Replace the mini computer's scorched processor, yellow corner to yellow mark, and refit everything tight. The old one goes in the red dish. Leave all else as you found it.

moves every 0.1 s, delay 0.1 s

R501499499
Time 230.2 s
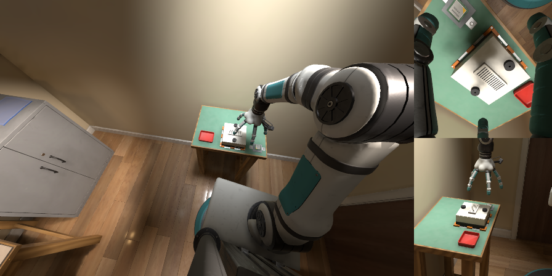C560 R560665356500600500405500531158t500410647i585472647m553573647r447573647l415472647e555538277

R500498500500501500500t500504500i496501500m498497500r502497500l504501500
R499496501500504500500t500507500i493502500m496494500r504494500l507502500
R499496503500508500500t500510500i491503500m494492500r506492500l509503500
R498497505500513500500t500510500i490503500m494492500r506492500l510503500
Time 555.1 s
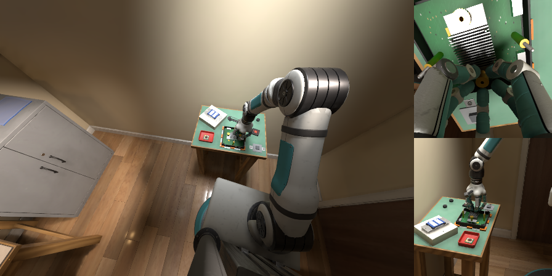C560 R555698365499600500596500529024t500480646i519493647m512516647r488516647l481493647e555555302

R500499498500446500500
R500499499500446500500
R501499499501447500500
R501499499500447500500
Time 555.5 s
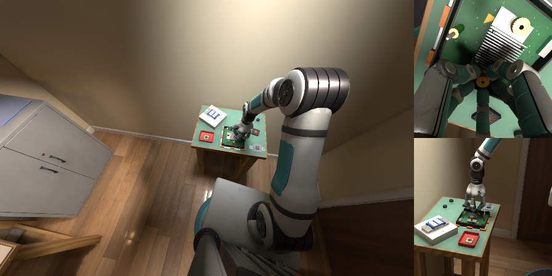C560 R555698365499600500547500588024t500480646i519493647m512516647r488516647l481493647e555555302

R501499499500446500500
R500499499500446500500
R500499499501447500500
R500499499501447500500
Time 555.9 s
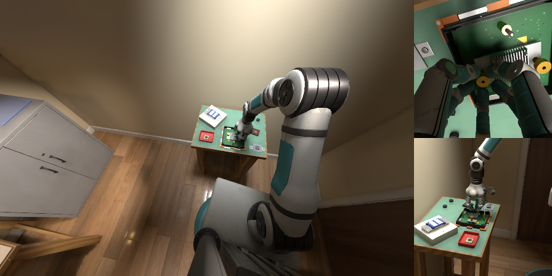C560 R555698365499600500471500596024t500480646i519493647m512516647r488516647l481493647e555555302

R501499499500446500500
R501499499500446500500
R501499499501446500500
R501499499501446500500
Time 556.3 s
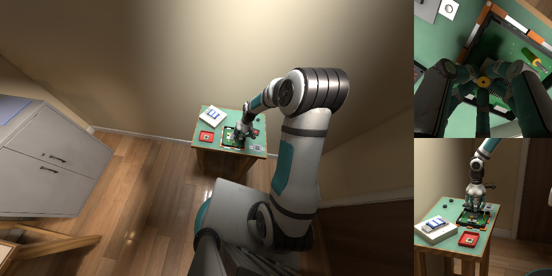C560 R555698365499600500411500547024t500480646i519493647m512516647r488516647l481493647e555555302

R500499498500447500500
R500499498500447500500
R500499499501446500500
R501499499501446500500
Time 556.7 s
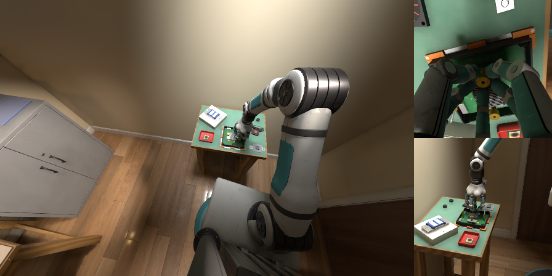C560 R555698365499600500405499470024t500480646i519493647m512516647r488516647l481493647e555555302

R501499499500447500500
R501500499500451500500
R501501499501461500500
R500501499501474500500t500502501i497501500m498497500r502497500l503502500
